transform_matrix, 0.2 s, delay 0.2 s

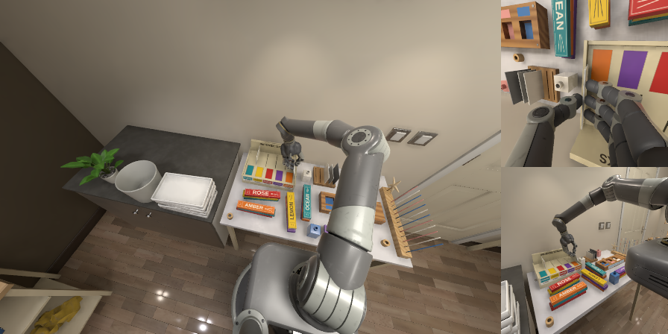R 692 58 155, 0 -33 -95, -1 95 -33, 0, tips 0 -14 177, 30 10 179, 0 9 179, -30 10 178. Base. Camera 13 174 951, 59 14 -79, 22 -97 0
matrix: -1.000 -0.008 -0.002 0.692 -0.007 0.945 -0.327 0.058 0.004 -0.327 -0.945 0.155; gripper: 0.000; thumb: 0.000 -0.014 0.177; index: 0.030 0.010 0.179; middle: 0.000 0.009 0.179; ring: -0.030 0.010 0.178
base: 0.000 0.000 0.000

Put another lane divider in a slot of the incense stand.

matrix: -1.000 -0.005 0.004 0.693 -0.006 0.948 -0.317 0.062 -0.002 -0.317 -0.948 0.169; thumb: 0.000 -0.002 0.171; index: 0.030 0.005 0.175; middle: 0.000 0.003 0.175; ring: -0.030 0.005 0.175
